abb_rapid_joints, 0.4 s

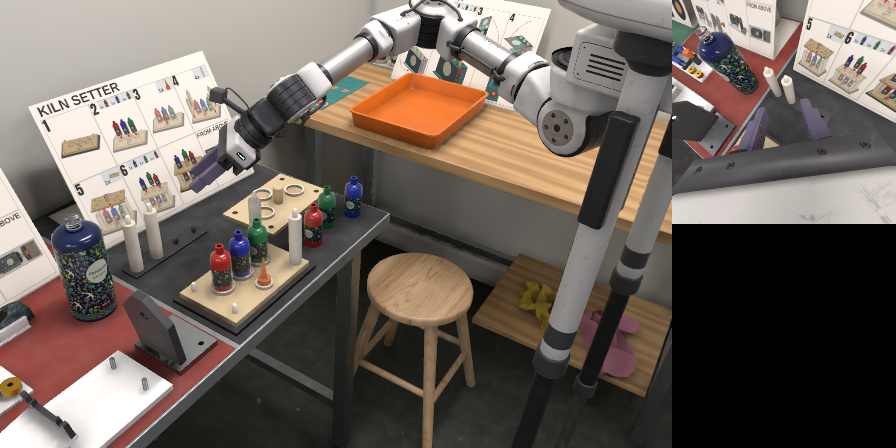R joints 11 104 -99 106 -122 46 63, 715 451 983, 47 59 -65, 78 -63 0, 46. Torso joints 634. Camera -136 999 1564, 56 -60 -57, -72 -69 3
MoveAbsJ [11.3,104.3,-98.7,106.1,-122.1,46.2,63.3], vmax, fine, tool0;
g_MoveTo 46.0;
Set_torso [633.6];

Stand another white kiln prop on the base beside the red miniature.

MoveAbsJ [6.2,100.9,-103.1,91.2,-111.2,33.3,42.5], vmax, fine, tool0;
Set_torso [634.6];
